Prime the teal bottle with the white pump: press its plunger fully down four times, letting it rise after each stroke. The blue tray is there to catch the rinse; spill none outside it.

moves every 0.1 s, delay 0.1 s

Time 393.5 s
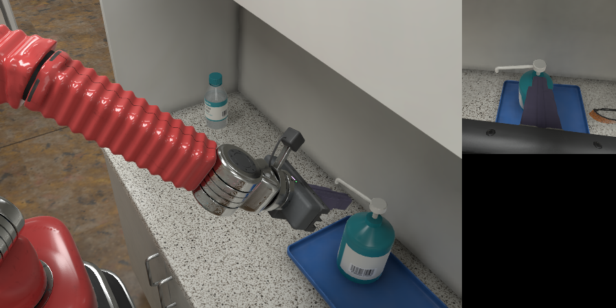C541 R550650388574556536544500410000

R502499502
R516502508
R531505516
R541508520
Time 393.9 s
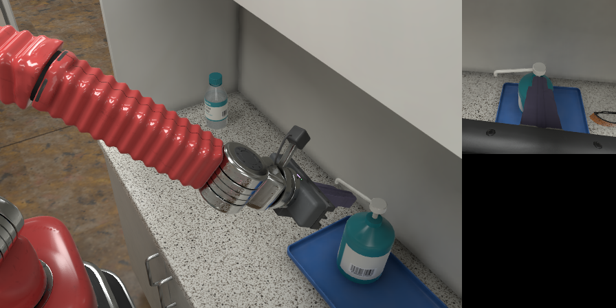C541 R555651390574557536544500410000

R540507520
R533509516
R523510511
R514512506
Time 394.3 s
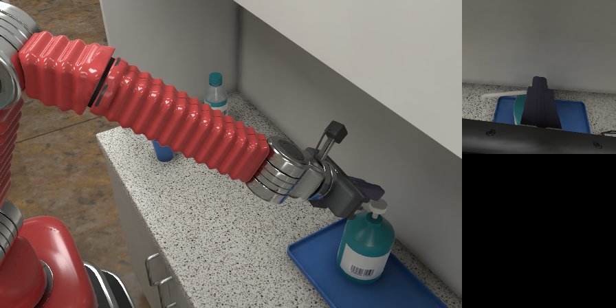C541 R569655398574557536544500410000

R507513503
R503512501
R500510500
R499509500499500500500
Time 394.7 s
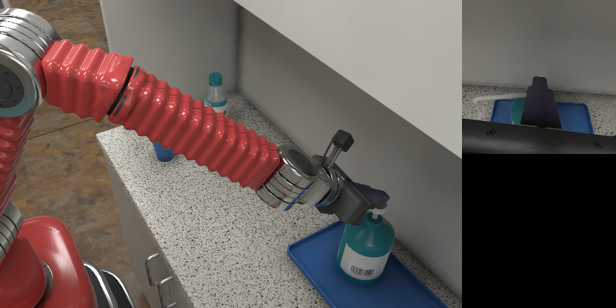C541 R572660399574556536544500410000

R499509500
R500510500
R499512500
R499513500
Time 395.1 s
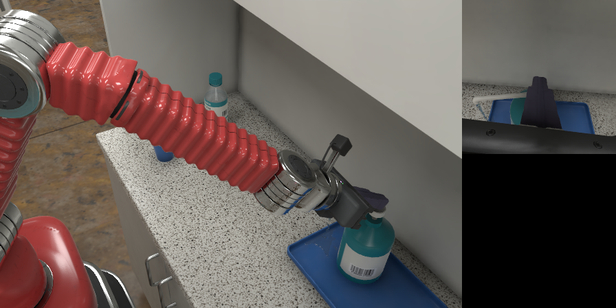C541 R573663399575556536544499410000

R499513500
R499514500
hold
hold
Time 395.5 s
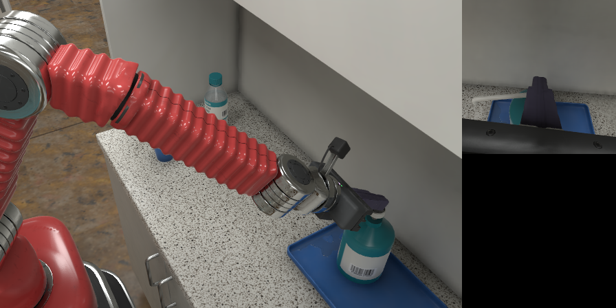C541 R573663399576554536544499410000

hold
R498507500
R498500500
R499491501
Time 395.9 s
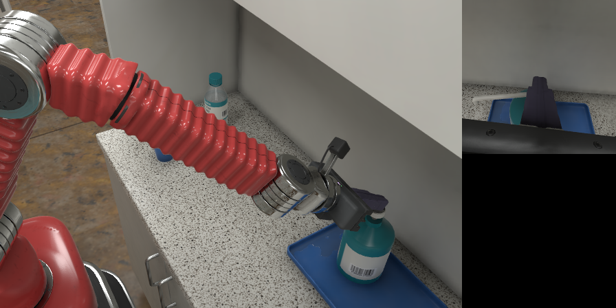C541 R572663399575555536544499410000

R499485501
R499487500
R500491500
R500498500
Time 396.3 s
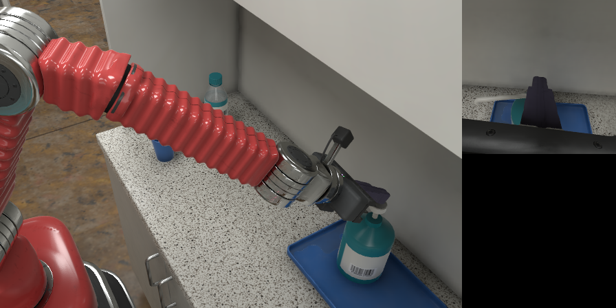C541 R572658399574557536544500410000

R500504500
R499507500
R500506500
R500505500
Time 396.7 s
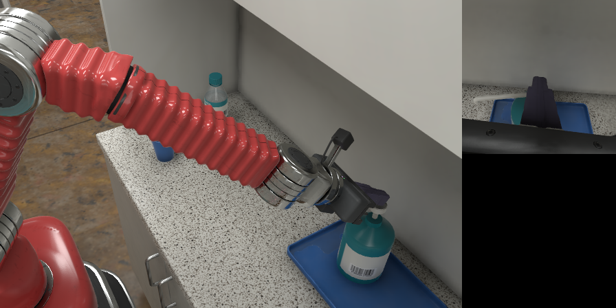C541 R572660399574557536544500410000

R500506499
R499507499
R499508500
R499509500
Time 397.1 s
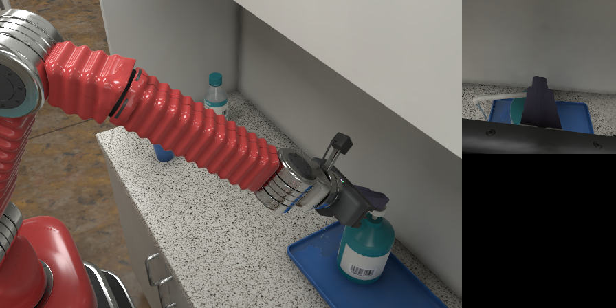C541 R572662399574556536544499410000

R499510500
R499511500
R499511500
R499506500
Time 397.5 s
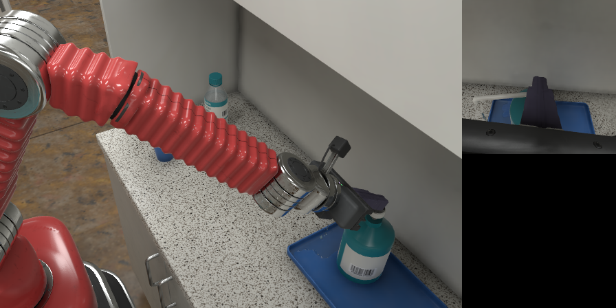C541 R572663399575555536544499410000

R499500500
R500491501
R500485501
R499486501
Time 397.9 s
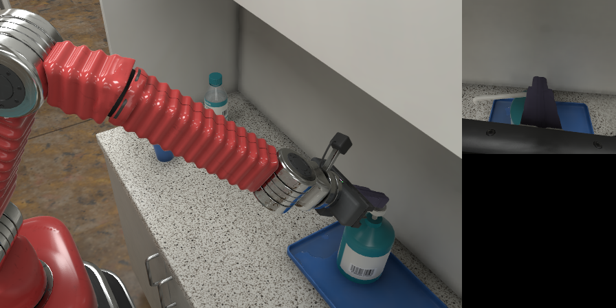C541 R572660399575556536544499410000

R499491500
R500498500
R500504500
R500506500
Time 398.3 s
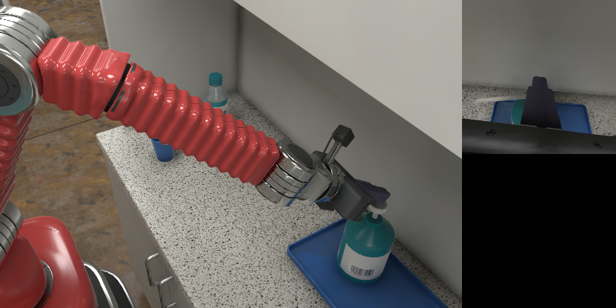C541 R572658399574557536544500410000

R500506499
R500506499
R499506500
R499507500
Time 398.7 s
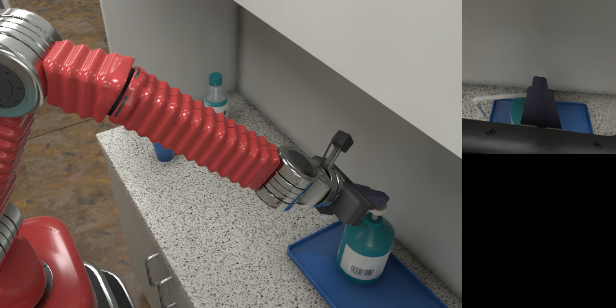C541 R572661399574557536544499410000

R499508500
R500509500
R500510500
R499511500
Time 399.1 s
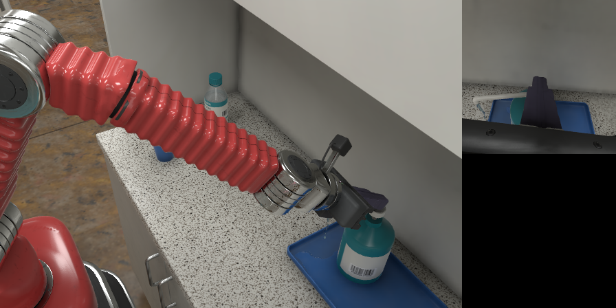C541 R572663399575556536544499410000

R499511500
R499506500
R499500500
R499491501
